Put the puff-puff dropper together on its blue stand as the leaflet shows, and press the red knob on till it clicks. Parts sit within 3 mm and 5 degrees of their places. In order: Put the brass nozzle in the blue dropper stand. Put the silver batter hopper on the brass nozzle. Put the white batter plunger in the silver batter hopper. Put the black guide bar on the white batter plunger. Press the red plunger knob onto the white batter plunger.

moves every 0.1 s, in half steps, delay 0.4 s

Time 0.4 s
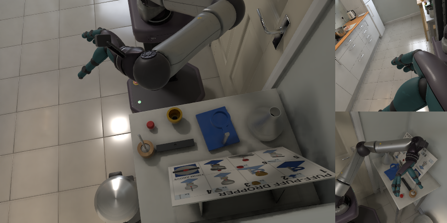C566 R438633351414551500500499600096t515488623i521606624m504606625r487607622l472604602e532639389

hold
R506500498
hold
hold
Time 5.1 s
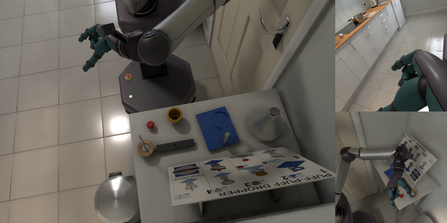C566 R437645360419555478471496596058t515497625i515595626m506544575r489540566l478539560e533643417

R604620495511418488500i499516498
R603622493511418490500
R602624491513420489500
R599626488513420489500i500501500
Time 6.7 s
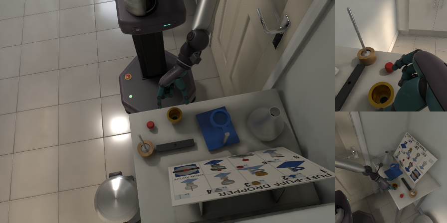C566 R493711351510574434401500485056t515499625i515595625m506544574r490540566l479539559e541637467

R496498499
hold
hold
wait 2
R498516494
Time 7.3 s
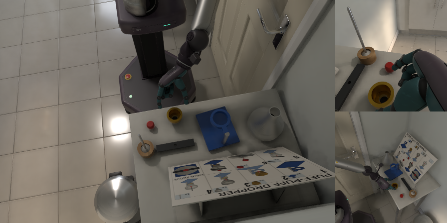C566 R492711351510575434401500485056t515499625i515595625m506544574r490540566l479539559e541637466

R499532485t500503500i500497500
R501548478t500506501i500494501m500500499
R501552477t500503500i500496500m500499500
R501548478t500503500i500497500m500499500
R501538483i500498499
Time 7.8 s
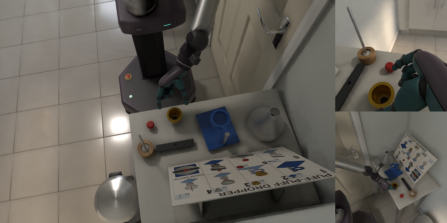C566 R492712350510575434401500485056t515499625i515595625m506544574r490540566l479539559e541637466

R500526487t500502500i500497500m500501500
Rt500502500i500496500
R499506496t500502499i500495500
Rt500502500i500496500
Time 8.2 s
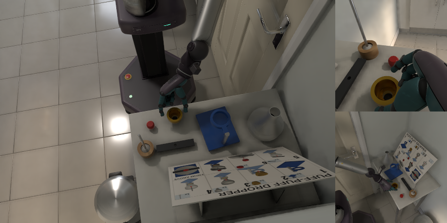C566 R493720347510574434401500485048t515504625i515589626m506543574r490540566l479539559e544642460

Rt500503500i500495500
Rt500504500i500495500
Ri500495500
Rt500503500i500501500
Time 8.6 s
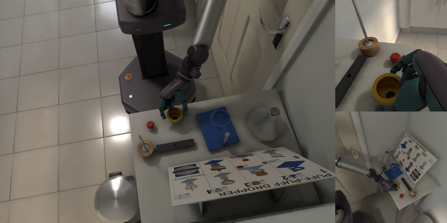C566 R493722345510575434401500485044t515506625i515585626m506544574r490540566l479539559e545645458

Rt500499500i500499500
Rt500509500i501490499m500500499r500500499l500500499
Rt501519498i502479497m500500497r500500497l501500497
Rt501526496i502474495
Rm500500497r500500497l501501497
Rt501527495i503473494m500500497r500500497l501500497
Rm500500497r500500497l500500498
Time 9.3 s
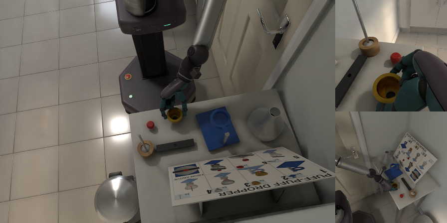C566 R493723345510575434401500485036t515511625i515579625m506544574r490540565l479539559e545645457

Rm500500497r500500497l500500498
R497496503
R497480503m500500497r500501498l500501498
R499456503500498500500
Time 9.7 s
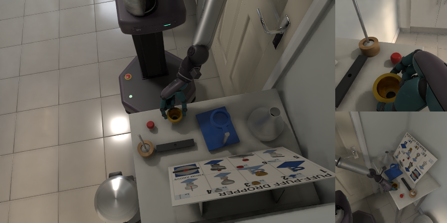C566 R493723345510575434401500485035t515512625i515579625m506544570r490540561l479539555e545645457

R502420499500484500500t503527495m500500497r499501498
R507390496500468500500
R522372490500450500500m500501498r499501499l500501499
R539366485499436498500
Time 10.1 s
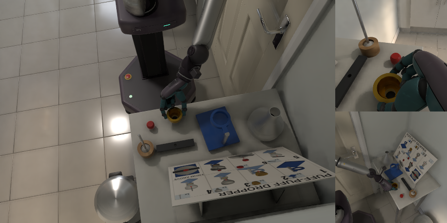C566 R493722345510575434401500485035t514512625i515579625m506544567r491540559l479540553e545645458

R562376477499428498500
R577390472497424499500r500502499l500501499
R594414466498424501500
R607434462498424501500
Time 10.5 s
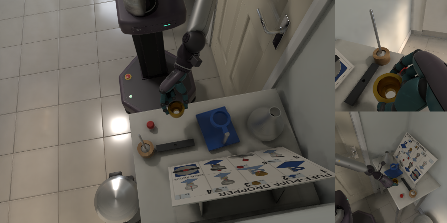C566 R496705344522575438406500467035t514512625i515579625m506545563r490541557l478541552e538629460

R613460460497428499500
R612482463497432499500e386454399
R595506468497442499500e416478400
R575524477499454498500
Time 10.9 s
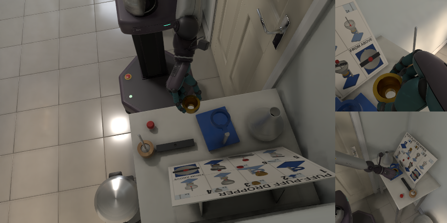C566 R510689340545575452427500432035t514512625i515579625m506545563r490543556l478542551e515602457

R548534486499466498500
R525536494501476497500
R510528499501486497500
R503516501
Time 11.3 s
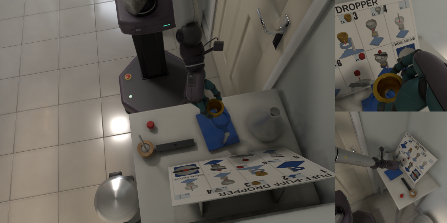C566 R526687335558575469453500412035t515512625i515579625m506545563r490543556l478542551e496593443

Rt504527495
hold
hold
hold
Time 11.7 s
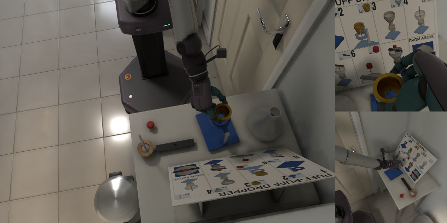C566 R533692333563575479468500405035t514512625i515579625m506545563r490543556l478542551e491593432

R496510501501500504500
R496522501502500506500
R496534501
R496538501501500504500
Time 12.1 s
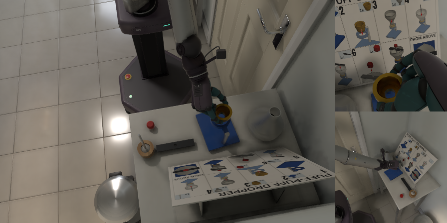C566 R533693333563575479468500405035t516512625i515579625m506545563r490543556l478542551e491594431

R496538501
R497534503
R497524503
hold
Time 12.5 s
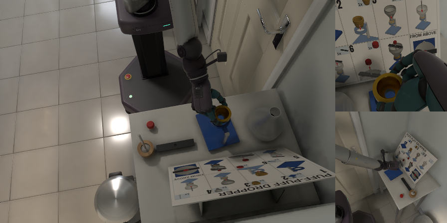C566 R533696333561576480468500405035t516512625i515579625m506545563r490543556l478542551e493595430

hold
hold
hold
hold
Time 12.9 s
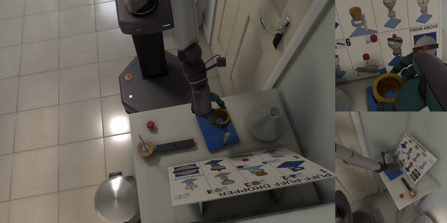C566 R533703333561577480469500405035t516512625i515579625m506545563r490543556l478542551e497598427

Rt501514499i501486498
Rt499500500i499500500
Rt500498500i500502500
Rt500496500i500504500
Rt500491500i500510500m500499503r500499502l500499501
Rm500499507r500497504l501497503
Rt499496500m500498507r500499505l500499504
Rt499500500i500501500m500500506r500499503l501499503
Rm500500504r500500502l501499505
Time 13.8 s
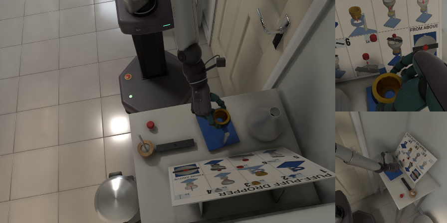C566 R532703333561577480468500405041t516508625i515583626m506545563r490543556l478542551e497598427

Rt500501500m500500503r500500502
Rm500500502r500500502l500500504
Rr500500502l500500502
Rr500500502
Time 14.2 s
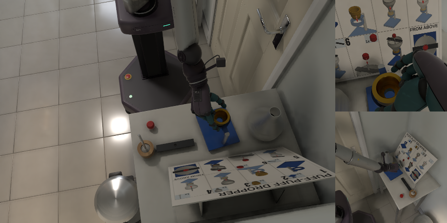C566 R532703333561577480468500405050t515502625i515590626m506543571r490541561l478540555e497598427

Rr500500502
hold
Rr500499501
R499498503r500499501
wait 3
R487478504t500493500i500508500
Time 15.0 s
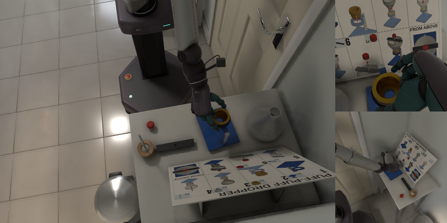C566 R533703333561577480468500405049t515503625i515590626m506544574r490540566l479539559e497598427

R480452511t500487499i500514499
R489420529
R514404548499500498500
R565428561504504494500
R606468564507510489500
R623512554503518484500
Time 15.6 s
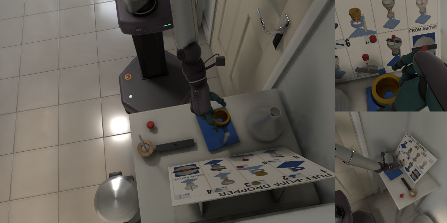C566 R531700334561577480468500405061t515496625i515599625m506544574r490540566l479539559e495596429

R616536539494524483500
R602546529485528482500e670598593
R587550520480528484500e666624599
R571554512476528485500e656648602
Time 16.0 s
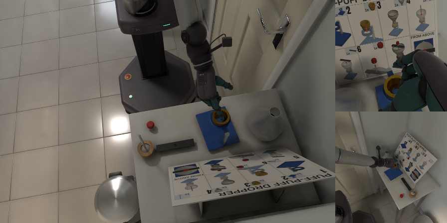C566 R538689342562576480466503406069t515490624i515604624m506544574r490540566l479539559e492592441

R561556505473528488500e646680609
R557556500473526488500e626696606
R549554496480518492500e591670575
R540548495
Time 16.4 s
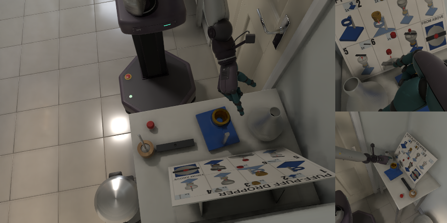C566 R556695346565569468454502411069t515490624i515604624m506544574r490540566l479539559e518605454

R523534494
hold
hold
hold
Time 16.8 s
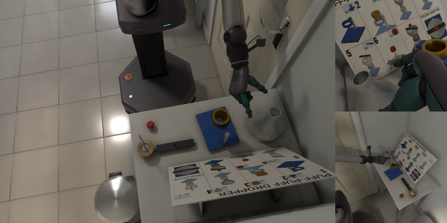C566 R565703346563560451442495418069t515490624i515604624m506544574r490540566l479539559e539632470

hold
hold
Rt500495499i501506498m500502508r500500503
Rt498486494i503515493m499515527r499502517l501498507
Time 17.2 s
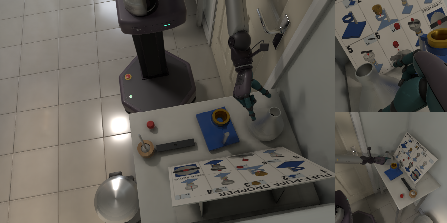C566 R569709345563558448440493420069t515490624i515604624m506544574r490540566l479539559e542641472

Rt500479488i505521487m498553540r497532545l498511534
Rt503480486i505519486m498575526r497574540l493550544
Rt503487489i503512489m499569504r499583517l490585514
Rt501494494m500538492r501552496l490570491
Rt497498497l497535479
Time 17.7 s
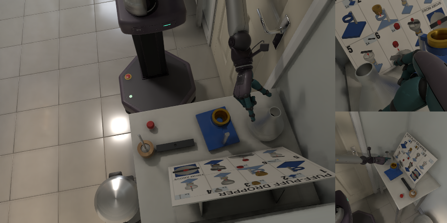C566 R569709345563558448440493420080t514484622i516610622m506547586r490539572l479538561e542641472

Ri500501499m500503498r500509495l501509490
R501502497t499500499l502504495
R509518491
R521538480
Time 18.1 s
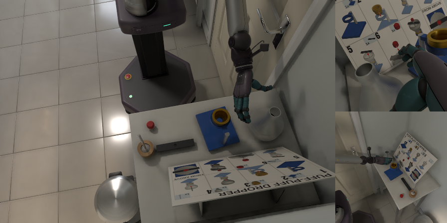C566 R569709345563558448440493420096t517464608i521629608m504627610r488622610l469615594e542641472

R531558473
R536566469
R533560472
R526550477
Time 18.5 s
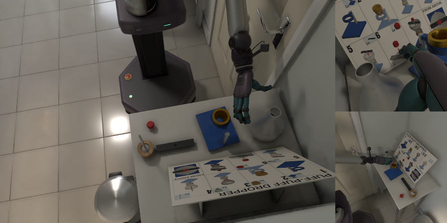C566 R570709345563558448440493420096t515464606i521630607m504630609r488630605l470624584e543642471

R521540482
R516532484t500504505i500494505m500495504r500495505l501496505
R511522490
R506512494i500494505m500495504r500494505l502495505
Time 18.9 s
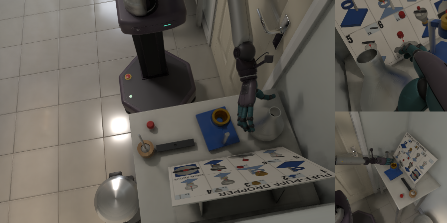C566 R575718340563558448440493420096t515464606i521630607m504630609r488630605l469625583e547654468

Rt500503502i500494504m500495504r500493505l502495505
R500500500t500503502i500494504m500495504r500493504l501496504
Rt500504502i500495504m500495504r500494504
Rt500503502i500496503m500495504r500495504l500497503
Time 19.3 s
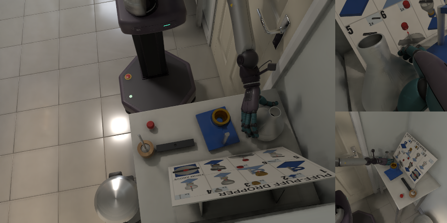C566 R579725337563558448440493420096t515467610i521626611m504627612r488627609l470622587e548663466

Rt500503502i500496503m500497502r500496503l500496504
Ri501495503m500501499r500495503l500496504
Rt500502501i501495503r500494503l500495504
Rt500503502i500495503r499500500l500495504
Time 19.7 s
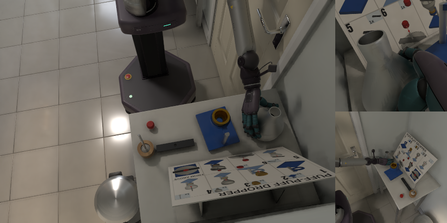C566 R579726336563558448440493420096t515471613i521619616m504621616r488619614l472617592e548665466

Rt500504503i500501500l500496503
Rt500506503i499498501m500498501r500499500l500499501
Rt500512504i499493502m500495502
Rt501520506i499487504m500493502r500497501
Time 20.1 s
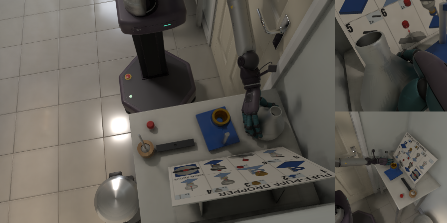C566 R579726336563558448440493420096t515474615i521613620m504620617r488614618l472612597e548665466

Rt501519506i499487504r500497501
Rt501520506i499485505m500494503l500497502
hold
Rt500521505i499484505m500493503
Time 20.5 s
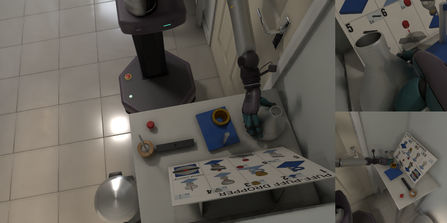C566 R579726336563558448440493420096t515480618i521612621m504619618r487614618l472609599e548665466

Rm500494502r500497501
hold
hold
hold
hold
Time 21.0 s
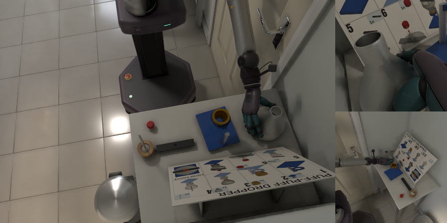C566 R579726337563558448440493420096t515482619i522611621m504615620r487613618l471606601e548665466

hold
R498476501t500520504r501496501
R496452501503500497500
R495438497513500489500
R493436498526498483500
R490436495540496474500t499518504m502493501
R488432496550496466500
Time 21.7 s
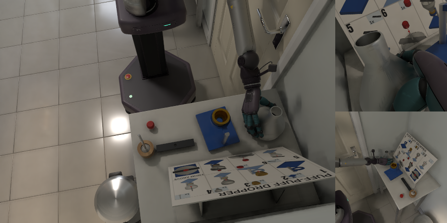C566 R579726337563558448440493420096t515483620i522611621m503616620r487613618l471606601e548665466

R488424496558496459500
R487418498561496456500
R484414497565498455500
R482414496567498454500
